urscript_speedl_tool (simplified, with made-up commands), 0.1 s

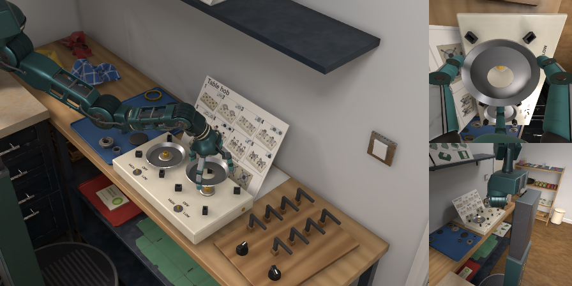R -25 1180 1314, 0 100 0, -98 0 -19, 139, tips 0 -78 153, 67 39 153, -67 39 153. Base. Camera 1343, 0 63 78, 100 0 0

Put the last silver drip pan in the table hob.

speedl(in_tool([0.001, 0.001, 0.113, 0.00, 0.00, 0.00]), a=5)
rq_move(41)
set_thumb([0.000, 0.000, 0.000])
set_index([0.000, 0.000, 0.000])
set_middle([0.000, 0.000, 0.000])
set_base([0.000, 0.000, 0.00])
